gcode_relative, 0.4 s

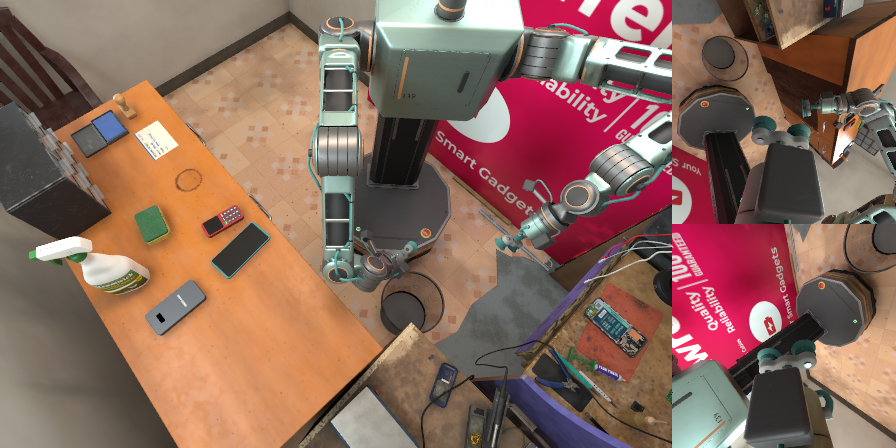R 494 -35 860, -53 58 -62, 44 -44 -78, 40. L 511 172 998, 27 -54 -80, 15 -80 58, 40. Camera 845 -197 1821, -40 -3 -91, -7 100 -1

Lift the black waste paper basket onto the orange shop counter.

T1 G91 G1 X-14.6 Y66.3 Z-27.1 A15.7 B4.4 C-2.6 S40.0
T2 G91 G1 X-1.4 Y16.2 Z-66.7 A-9.2 B-2.8 C3.4 S40.0
